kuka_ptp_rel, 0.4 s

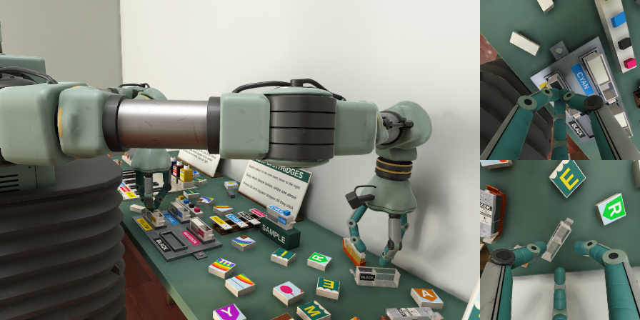R joints 94 43 -101 55 -115 102 106, 610 -415 67, 0 0 -100, 59 81 0, 45, tips 0 -30 147, 26 15 147, -26 15 147. L joints 84 18 -88 129 -133 115 72, 329 28 51, 0 0 -100, 100 -2 0, 0, tips 0 6 147, 6 -4 147, -7 -4 147. Torso joints 265. Base. Camera 42 -746 390, 56 79 -26, 82 -56 5

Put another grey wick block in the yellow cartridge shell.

R: PTP_REL {A1 0.03, A2 0.04, A3 0.00, A4 0.11, A5 -0.02, A6 0.00, A7 0.07}
R: GRIP(44.5)
L: PTP_REL {A1 1.79, A2 1.91, A3 1.15, A4 0.51, A5 2.35, A6 0.78, A7 -1.76}
